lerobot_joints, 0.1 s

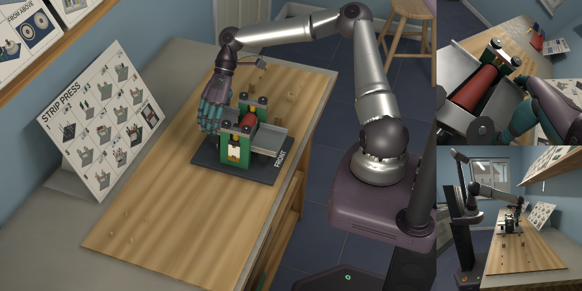R joints 60 64 67 81 -22 69 -94, 538 -97 114, 5 -1 -100, -4 100 -1, 96, tips 14 -14 121, 21 115 118, 4 113 122, -13 112 119, -28 107 100. Torso joints 654. Base. Camera 15 1202 1237, 28 -70 -66, -93 -38 0
{"j1.pos": 60.4, "j2.pos": 64.4, "j3.pos": 67.3, "j4.pos": 81.3, "j5.pos": -21.7, "j6.pos": 69.3, "j7.pos": -94.2, "grip.pos": 100, "thumb_x.pos": 14.3, "thumb_y.pos": -14.4, "thumb_z.pos": 120.8, "index_x.pos": 21.2, "index_y.pos": 114.8, "index_z.pos": 118.2, "middle_x.pos": 4.2, "middle_y.pos": 112.5, "middle_z.pos": 121.9, "ring_x.pos": -12.6, "ring_y.pos": 111.8, "ring_z.pos": 119.0, "little_x.pos": -27.8, "little_y.pos": 107.5, "little_z.pos": 99.5, "t1.pos": 654.1, "forward.pos": 0.0, "left.pos": 0.0, "turn_left.pos": 0.0}

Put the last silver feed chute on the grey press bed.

{"j1.pos": 61.1, "j2.pos": 64.3, "j3.pos": 67.6, "j4.pos": 82.1, "j5.pos": -21.4, "j6.pos": 69.2, "j7.pos": -94.4, "grip.pos": 100, "thumb_x.pos": 13.2, "thumb_y.pos": -0.5, "thumb_z.pos": 123.9, "index_x.pos": 21.8, "index_y.pos": 111.9, "index_z.pos": 119.2, "middle_x.pos": 4.9, "middle_y.pos": 107.4, "middle_z.pos": 122.9, "ring_x.pos": -12.5, "ring_y.pos": 106.7, "ring_z.pos": 120.6, "little_x.pos": -27.8, "little_y.pos": 107.5, "little_z.pos": 99.5, "t1.pos": 654.1, "forward.pos": 0.0, "left.pos": 0.0, "turn_left.pos": 0.0}
